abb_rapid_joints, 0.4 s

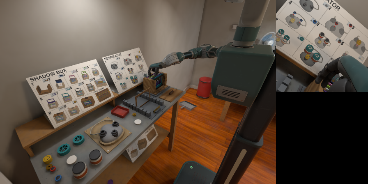R joints 75 51 -84 122 -153 76 -99, 563 -107 1033, 27 2 -96, 96 -4 27, 13, tips 15 33 124, 24 61 125, 7 61 125, -10 40 65, -22 39 60. Torso joints 754. Base. Camera 24 702 1447, 56 -66 -50, -77 -63 -4
MoveAbsJ [74.6,50.6,-83.8,122.2,-152.8,75.6,-99.4], vmax, fine, tool0;
g_MoveTo 13.0;
Set_thumb [15.3,33.2,123.9];
Set_index [24.0,61.1,125.4];
Set_middle [6.5,61.3,125.0];
Set_ring [-9.8,40.4,65.4];
Set_little [-21.7,39.3,59.5];
Set_torso [753.6];
Set_base [0.0,0.0,0.0];

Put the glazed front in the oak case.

MoveAbsJ [77.3,33.6,-84.6,116.1,-146.8,86.9,-95.6], vmax, fine, tool0;
g_MoveTo 13.1;
Set_thumb [15.5,33.9,123.9];
Set_index [24.0,60.9,124.8];
Set_middle [6.5,61.2,125.1];
Set_ring [-9.9,40.4,66.2];
Set_little [-20.9,38.6,59.2];
Set_base [-0.1,-0.1,0.0];
